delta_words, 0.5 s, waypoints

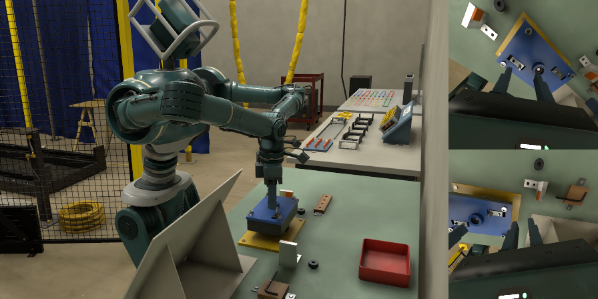R 119 453 1047, 1 100 0, -5 0 -100, 20. L 135 470 1217, 0 100 0, 4 0 -100, 46. Base. Camera 1434, -1 27 96, 100 3 0

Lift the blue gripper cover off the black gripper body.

R left 24 up 19 near 38 cw 23 L right 3 down 3 near 40 cw 28 B500500500
